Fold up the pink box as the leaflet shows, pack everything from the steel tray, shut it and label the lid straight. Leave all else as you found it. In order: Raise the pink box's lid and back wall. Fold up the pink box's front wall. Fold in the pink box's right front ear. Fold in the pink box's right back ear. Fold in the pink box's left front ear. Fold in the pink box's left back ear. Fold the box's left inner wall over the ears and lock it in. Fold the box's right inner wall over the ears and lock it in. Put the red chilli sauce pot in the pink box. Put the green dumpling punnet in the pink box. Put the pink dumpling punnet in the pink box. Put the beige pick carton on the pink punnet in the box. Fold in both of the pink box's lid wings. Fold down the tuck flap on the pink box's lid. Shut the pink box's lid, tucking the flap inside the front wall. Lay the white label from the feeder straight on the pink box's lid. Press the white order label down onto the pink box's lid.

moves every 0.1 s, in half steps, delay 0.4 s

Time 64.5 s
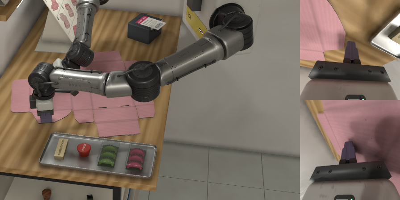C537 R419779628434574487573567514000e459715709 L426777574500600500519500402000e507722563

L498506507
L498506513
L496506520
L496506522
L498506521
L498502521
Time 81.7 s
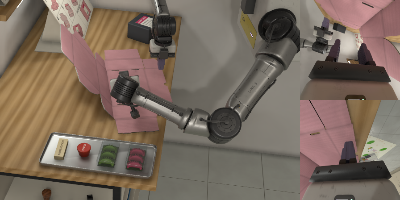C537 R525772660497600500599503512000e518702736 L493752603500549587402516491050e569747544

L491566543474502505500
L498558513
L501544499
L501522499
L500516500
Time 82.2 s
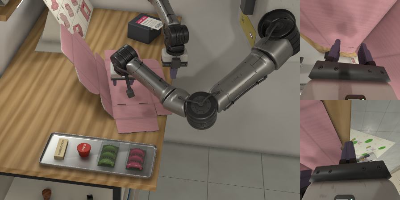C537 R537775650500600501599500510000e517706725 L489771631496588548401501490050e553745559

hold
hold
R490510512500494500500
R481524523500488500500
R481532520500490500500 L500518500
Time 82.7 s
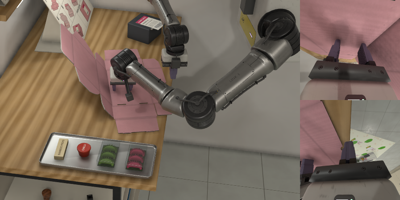C537 R537775649500600500599500510000e517706725 L488779633496590544400500490050e553747562

R491532508
R497520500
hold
R494506500
R487506498
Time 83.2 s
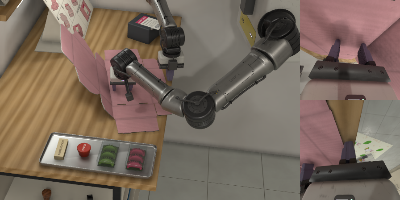C537 R534780653500600500599500516000e517708728 L488779633496590544400500490050e553747562

R482506498
R478506496
R479506498
R485502498
R482486498
R478466496
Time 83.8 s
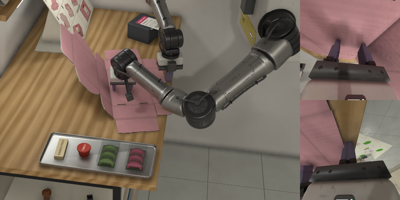C537 R533781653501600500599499516000e518709728 L488779633496590544400500490050e553747562

R475450496
R473450495e498462504 L506518503500500500500
R469452493
R462456491
R450464489494502503500
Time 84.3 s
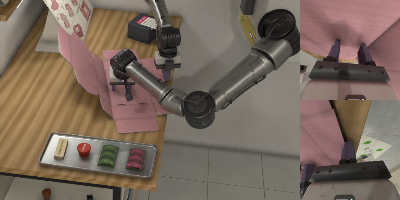C537 R531780652501600501599499516000e517708729 L488778633495590544401500490049e553747562

R438474489490502501500
R431488487483502499500
R430504488477502499500
R437518490476502498500
R442522493476500498500e502530517
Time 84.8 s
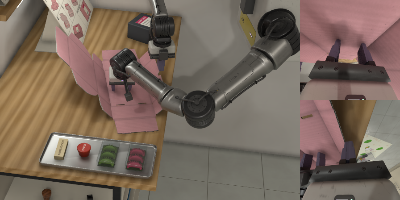C537 R525768651501600501599499517000e517700730 L487779633495590543401499490049e553747562

R454528494
R468528497494500500500
R486518499
R503506503 L508516503
R534486507507502502500 L506508503501496499500
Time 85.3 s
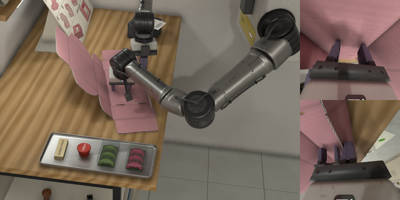C537 R506767648504598482599499517000e518706736 L487779633495590543401500490049e553747562

R564470514514502503500 L504498504501494499500
R587476524518512502500 L503488506500492500500
R592492535518526499500 L498480504501492501500
R583506552513552496500e504484529 L494484500
R568512565506578492500e509492551 L496494498500498500500
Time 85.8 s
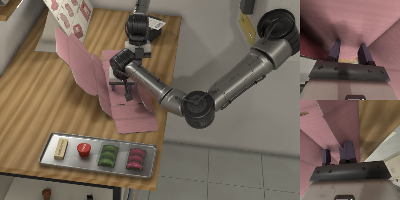C537 R504768648503598481599500516000e518707735 L487778633495590543401500489049e553747562

R539524573501596489500 Le499494499
R511530568499602487500
R490536563498604489500
R483540559496604487500
R483538562496602487500
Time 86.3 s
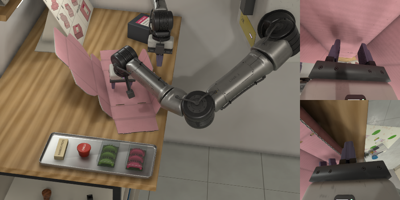C537 R523766656501600492599498489000e519701741 L487776633493590543401500484050e552747562

R483534559498596489500
R490522536499562493500
R495508513
hold
R499500499500500500500
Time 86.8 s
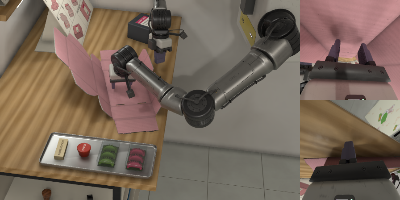C537 R524776675503599488542488410000e525709760 L487776633493590543401500484050e552746561

hold
L503502497497500500526
L516504480480498496500
L530506462464494493500
L532512458458494492500
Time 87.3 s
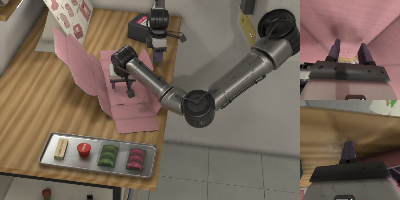C537 R522778680502599486516486402000e527712765 L487776633493590543401500484050e552746561

L527518464464496493500
L516526480479498495500
R496500501 L506528492492500497500
R471500513500496500500 L501520499
R442498526499492501500e506484516
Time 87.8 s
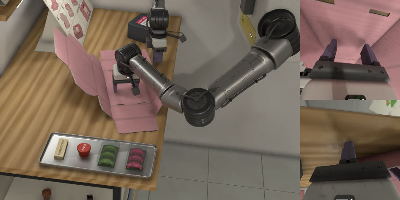C537 R522778680503599486516486402000e527712765 L492777627495597524402500481071e552742559

R428486528e505478514 L501518499500500500500
R427476518500498500500
R430474491
R434478466
R446486447
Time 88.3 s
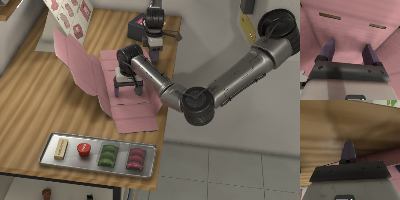C537 R516778682503599486519486403000e528711767 L494780625497599514402500480076e551742560

R458490436
R473498429503500500500
R489502426504500502500
R512508427508500503500e479494421
R531512433511500503500
